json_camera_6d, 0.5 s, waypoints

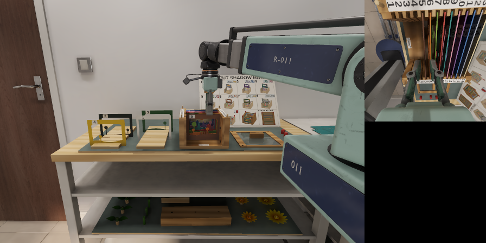R 109 -44 798, 1 97 26, 2 -26 97, 21. Base. Camera 1108, -1 -97 -25
{"arm": {"position": [0.109, -0.044, 0.798], "rotation": [-1.000, 0.006, 0.022, 0.019, -0.256, 0.967], "gripper": 0.021}, "base": [0.000, 0.000, 0.000]}

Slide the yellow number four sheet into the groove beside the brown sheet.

{"arm": {"position": [0.066, -0.074, 0.787], "rotation": [-1.000, 0.006, 0.021, 0.019, -0.256, 0.966], "gripper": 0.021}, "base": [0.000, 0.000, 0.000]}
